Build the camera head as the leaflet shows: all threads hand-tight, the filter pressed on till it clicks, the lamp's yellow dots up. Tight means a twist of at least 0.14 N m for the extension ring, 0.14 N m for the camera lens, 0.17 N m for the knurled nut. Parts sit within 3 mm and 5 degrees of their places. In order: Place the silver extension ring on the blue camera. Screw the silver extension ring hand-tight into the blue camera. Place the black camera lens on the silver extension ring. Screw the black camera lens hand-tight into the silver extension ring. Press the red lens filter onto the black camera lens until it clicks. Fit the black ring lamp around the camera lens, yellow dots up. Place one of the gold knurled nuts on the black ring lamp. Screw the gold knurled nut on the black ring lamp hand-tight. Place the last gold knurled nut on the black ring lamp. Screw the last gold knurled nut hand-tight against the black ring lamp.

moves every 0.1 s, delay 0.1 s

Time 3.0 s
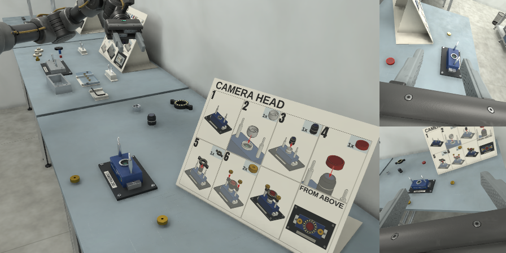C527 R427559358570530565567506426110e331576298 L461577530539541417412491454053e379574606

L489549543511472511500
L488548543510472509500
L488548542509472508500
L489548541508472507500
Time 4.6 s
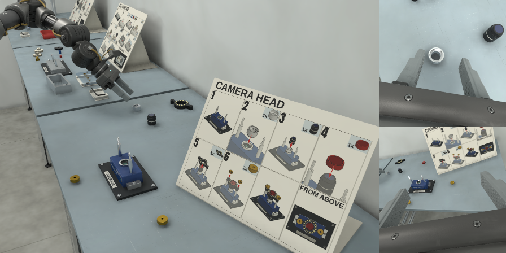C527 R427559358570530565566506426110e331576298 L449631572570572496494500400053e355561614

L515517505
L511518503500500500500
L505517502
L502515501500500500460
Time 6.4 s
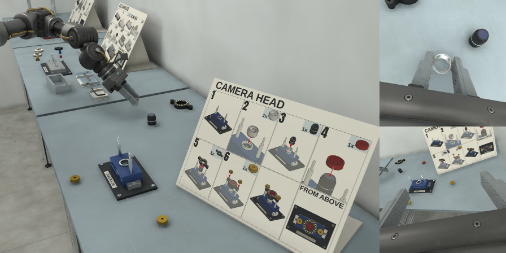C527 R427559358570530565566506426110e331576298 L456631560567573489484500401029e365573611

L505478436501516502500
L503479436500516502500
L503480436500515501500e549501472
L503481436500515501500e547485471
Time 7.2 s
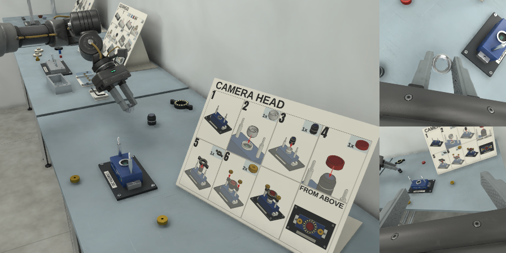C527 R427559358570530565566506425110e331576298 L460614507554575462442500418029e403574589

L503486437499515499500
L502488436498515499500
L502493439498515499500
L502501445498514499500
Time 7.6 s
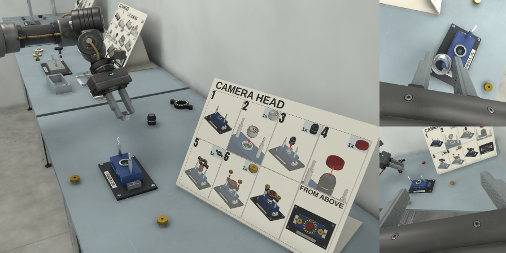C527 R427559358570530565566506425110e331576298 L461608479544574449425500434029e418570572

L502514462499509499500
L501525480499505499500
L500531493
L500533499
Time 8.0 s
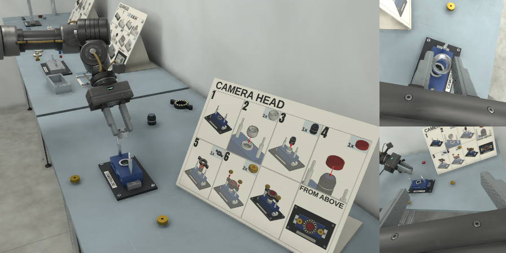C527 R427559357570530565566506426110e331576298 L462613462537573442416500446029e424575560

L500532501
L500528500
L499517500
hold
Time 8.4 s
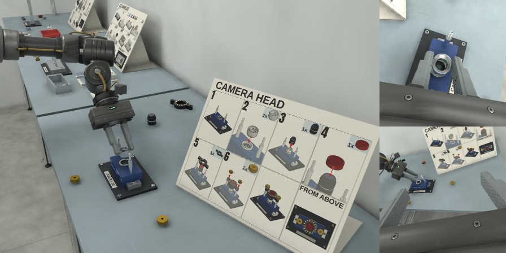C527 R427559358570530565566506426110e331576298 L462626461537573442416500446029e422585561

hold
hold
L501501500
L502503500
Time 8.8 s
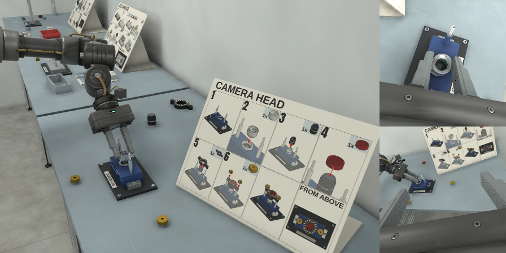C527 R427559358570530565566506426110e331576298 L461628461537572442416500446029e422586561

L501505500
L500505500
L500505500
L500504500
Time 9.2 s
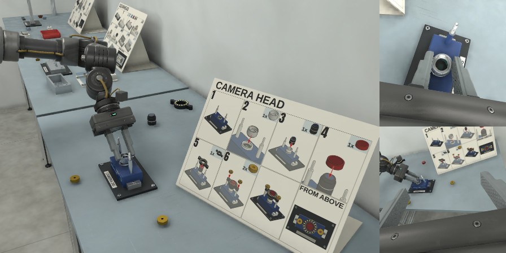C527 R427559358570530565566506426110e331576298 L462630461537572442416500446029e421587561

hold
hold
L500501500500500500514
L500501500500500500509
hold
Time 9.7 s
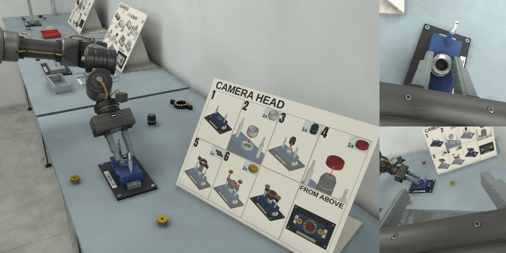C527 R427559358570530565566506426110e331576298 L462630461537572442416500446030e421588561

hold
L500499500
hold
L500500500505500503500
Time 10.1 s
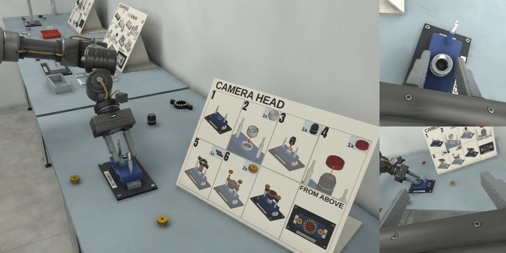C527 R427559358570530565566506426110e331576298 L462631461537572442416500446038e421588561

L500501501513500508500
L499502500522500514500e526450452
L498503500530500520500e528430433
L498502503534500521500e520427417
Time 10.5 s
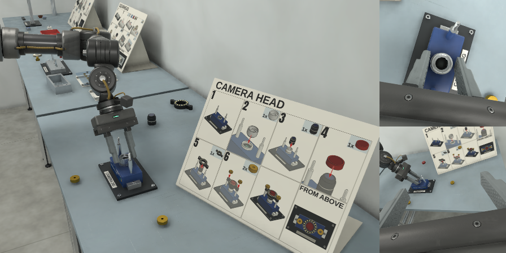C527 R427559358570530565566506425110e331576298 L461632461525588460415499447038e427578551

L498502505534500521500e508437408
L499499504524487517500e498451423
L500497502511464509500e494465456
L500498502503447502500e494473484
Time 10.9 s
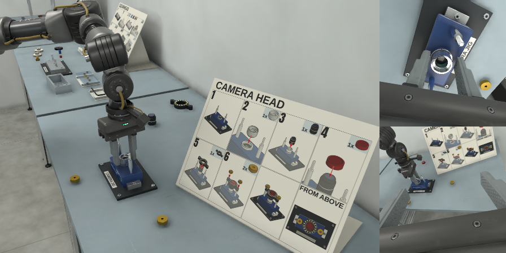C527 R427559357570530565566506425110e331576298 L461632462500600499424499435038e432552517

L500500503501442500500e495480495
L500500501500442500500e498492497
L500500499500442500500e500500500
L500500499500441500500e500499500
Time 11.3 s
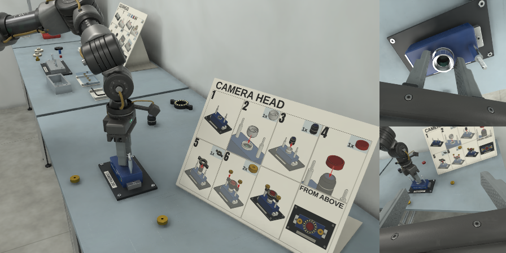C527 R427559358570530565566506426110e331576298 L461632463500600500499500400038e430544512

L500500500500442500500e499497500
L499500501500442500500e500500499
L500500501500441500500e500500500
L500500500500442500500e500500501
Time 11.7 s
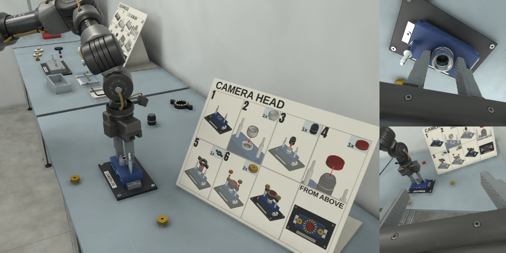C527 R427559358570530565566506426110e331576298 L461632463500600500575500434038e430544512

L500500500500442500500e500500500
L500500500500442500500e500501500
L500499500500442500500e500500500
L500500500500442500500e500500500
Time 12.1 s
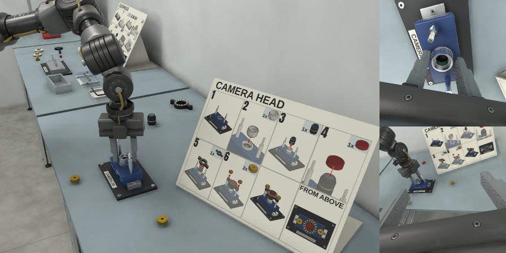C527 R427559358570530565566506426110e331576298 L461632463500600500599500513038e430544512

L500500500500441500500e500501500
L499500501500441500500e500500500
L500500501500441500500e500501501
L500500500500455500500
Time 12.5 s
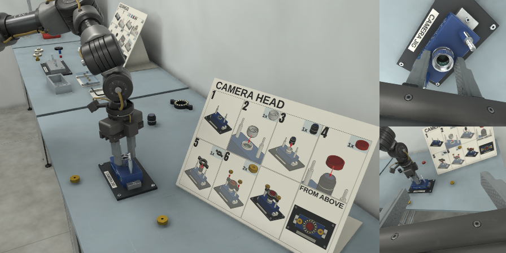C527 R427559357570530565566506426110e331576298 L461632463500600500554499584038e430544512

L500500500500478500500
L500499500499494500500
hold
hold
